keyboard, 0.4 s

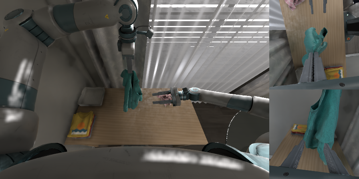R 143 576 326, -95 32 6, 6 0 100, 56. L -26 344 374, 0 100 0, 0 0 -100, 3. Base. Head 0 54. Camera 1658, 0 82 58, 100 0 0

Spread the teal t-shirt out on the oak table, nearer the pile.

R> a30 r6 s33 e11 l1 x4 L> x1
